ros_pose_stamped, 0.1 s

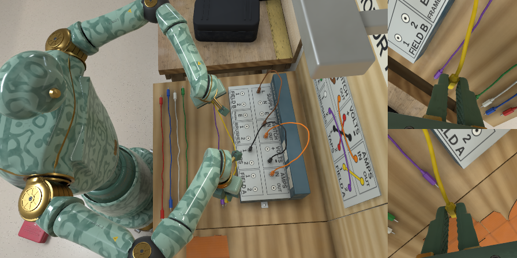R 549 -220 138, 12 -25 -96, 89 -41 22, 12. L 528 128 151, 10 30 -95, -92 -34 -21, 12. Base. Camera 513 -391 1109, -5 39 -92, 100 -6 -8
right_pose: {position: {x: 0.5488, y: -0.2202, z: 0.1383}, orientation: {x: 0.839, y: 0.525, z: -0.017, w: 0.140}}
right_gripper: {position: 0.0119}
left_pose: {position: {x: 0.5279, y: 0.1282, z: 0.1515}, orientation: {x: -0.817, y: 0.554, z: 0.042, w: 0.155}}
left_gripper: {position: 0.0119}
base: {forward: 0.0000, left: 0.0000, turn_left: 0.000}

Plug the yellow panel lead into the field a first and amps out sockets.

right_pose: {position: {x: 0.5636, y: -0.2202, z: 0.1569}, orientation: {x: 0.866, y: 0.486, z: 0.042, w: 0.110}}
right_gripper: {position: 0.0000}
left_pose: {position: {x: 0.5357, y: 0.1043, z: 0.1771}, orientation: {x: -0.845, y: 0.520, z: -0.015, w: 0.123}}
left_gripper: {position: 0.0001}
